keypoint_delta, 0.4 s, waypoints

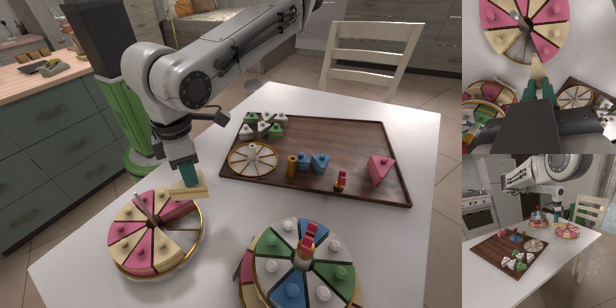R -122 329 310, -1 100 1, -34 -1 94, 16. Base. Camera 484, -7 66 75, 99 10 0

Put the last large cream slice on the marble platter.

R468528473496500502504500494 B500500500
